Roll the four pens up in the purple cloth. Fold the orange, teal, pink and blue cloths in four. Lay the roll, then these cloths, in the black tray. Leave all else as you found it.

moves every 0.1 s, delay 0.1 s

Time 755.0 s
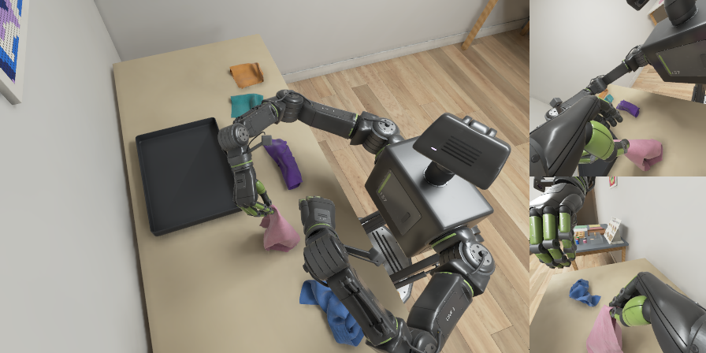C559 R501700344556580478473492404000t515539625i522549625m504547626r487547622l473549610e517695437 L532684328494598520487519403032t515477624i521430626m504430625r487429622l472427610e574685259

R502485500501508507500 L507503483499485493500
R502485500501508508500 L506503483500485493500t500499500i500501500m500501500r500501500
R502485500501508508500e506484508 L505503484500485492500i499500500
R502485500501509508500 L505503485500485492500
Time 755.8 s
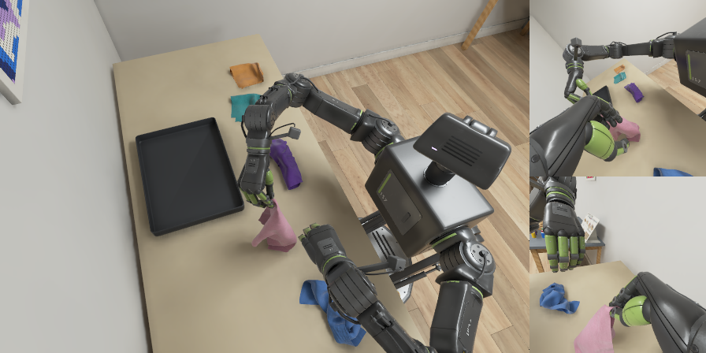C559 R501688344530591470453487413000t515539625i522549625m504546626r487547622l473549610e522684444 L536688314508598519536515408030t515476624i520431626m504431625r487430622l472428610e588687247

R502488500502508507500 L503506487502486492500
R503488499502508507500 L501508486503486492500t500499500i500501500
R504488498502508507500 L499510485504486492500
R504488497503508507500 L498511485504486492500
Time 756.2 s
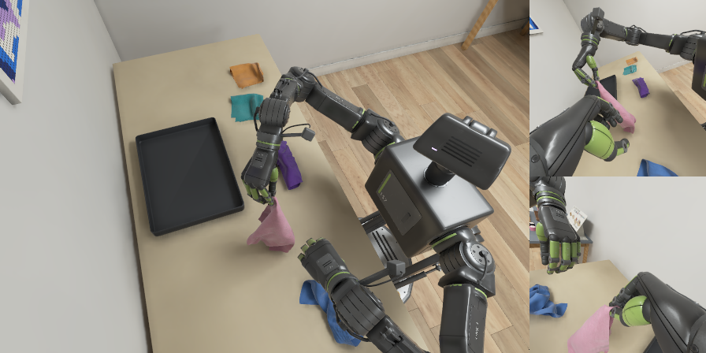C559 R502683344515594470443483419000t515539625i522549625m504546626r487547622l473549610e525677445 L536692308516595526559512420030t515476624i521431626m504431625r487430622l472428610e596689242

R504489497503508506500 L497511486505486493500
R504489497503508506500 L496512486506486494500m500501500r500501500
R504490497503507506500 L495513486506486494500
R504490496503507506500e507482494 L495513487506486494500
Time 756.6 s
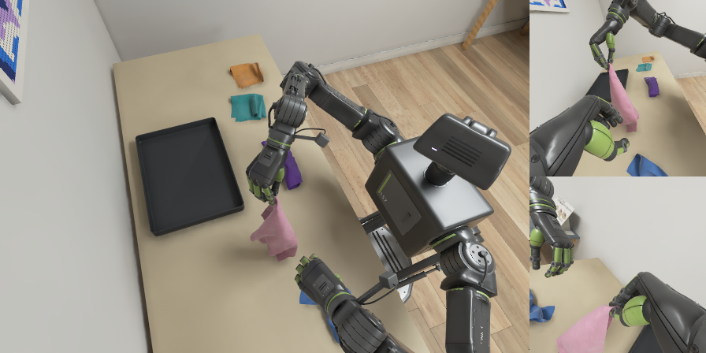C559 R502679342504596473436482425000t515539625i522549625m504546626r487547622l473549610e526672443 L535697302519591536574511433029t515475624i521432626m504431625r487430622l472428610e600692240

R504490496503508506500 L495513488507486494500
R505490497503508506500 L495513489507486495500l500501500
R505491496504508506500 L496513490506486496500e518506494
R504491496504509506500 L496512491506485496500
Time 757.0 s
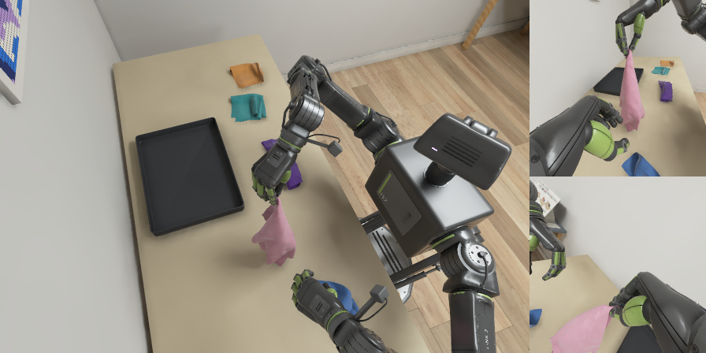C559 R504675340491597479429479433000t515539625i522549625m504546626r487547622l473549610e530663439 L532703297517585550588510454029t515475624i521432626m504431625r487431622l472429610e609697236

R504492496504509506500 L496511493506485496500
R504492497504509506500 L497512495506485496500t500499500i500501500
R503492497504509506500 L497511497506486497500
R503493497504509505500 L498510497506486498500
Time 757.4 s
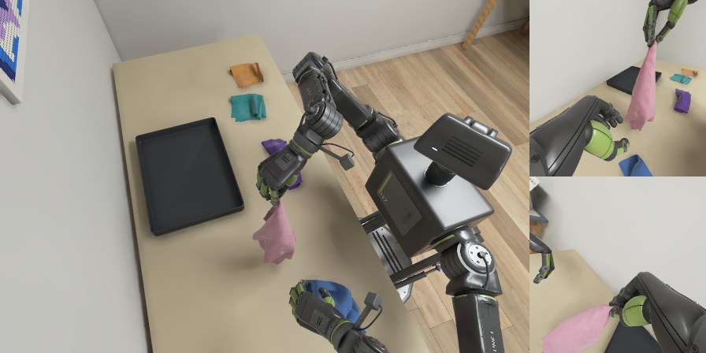C559 R504672339481597486423477441000t515539625i522549625m504546626r487547622l473549610e532658435 L530708295510580560596508473028t515475624i521432626m504431625r487431622l472429610e614699235

R503494496504509505500 L498509497506485499500
R503494496505509504500 L499509497506485500500r500501500
R503494497505510504500 L499509498506485500500m500501500
R503494497505509504500 L499509498506485500500
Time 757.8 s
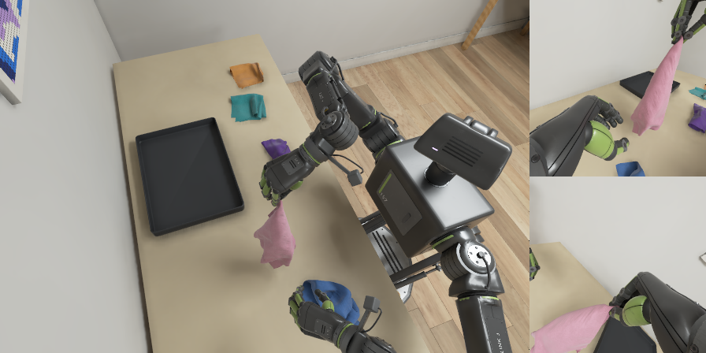C559 R505670337474596496417475450000t515539625i522549625m504546625r487547622l473549610e535651428 L528712294497573568600508496027t515474624i521433626m504431625r487431622l472429610e621701233

R503495497505509504500 L499509499506486500500
R502495498505509504500 L500508499506486501500t500499500i500501500l500501500
R502495498505509504500 L500508500506486501500i500500499
R503496497504509503500 L500507500506486501500i500500499
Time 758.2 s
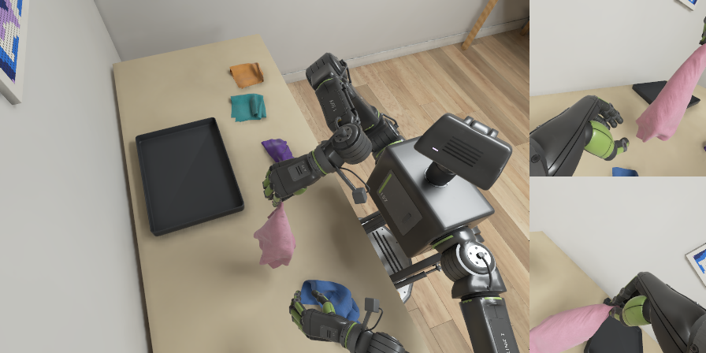C559 R506668336468594508412474460000t516539625i522549625m504546625r487547622l473549610e539646419 L527716292481567572598508519026t516474624i521433626m504432625r487432622l472430610e628703233

R502497497503507503500 L500506500505489501500i500499500
R501498499503505502500 L500504501503492501500
R501499501
L500499502501499500500
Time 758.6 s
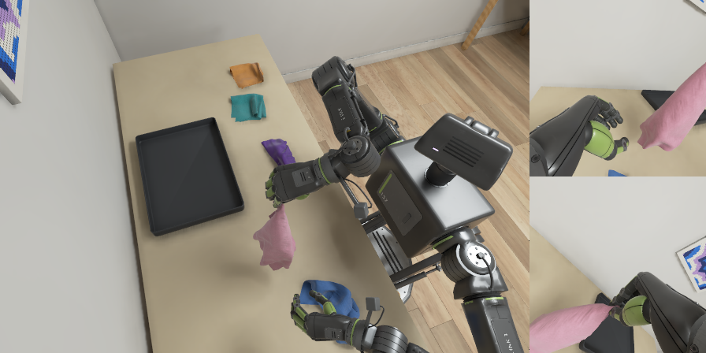C559 R506667335466593516410472467000t516539625i522550625m504546625r487547622l473549610e542644412 L526719292469562572594507533026t516474624i521432625m504432625r487432622l472430610e632703233

hold
hold
hold
hold
